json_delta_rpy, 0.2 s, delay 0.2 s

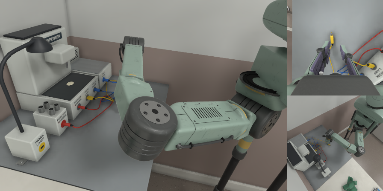R 612 -167 61, 5 -2 -100, 96 27 4, 31. Base. Camera 528 458 503, 3 -85 -53, -99 -8 8

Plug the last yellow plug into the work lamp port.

{"arm": {"position": {"x": -0.2, "y": 0.5, "z": -0.2}, "rotation": {"roll": 0.0, "pitch": 0.2, "yaw": 0.3}}}
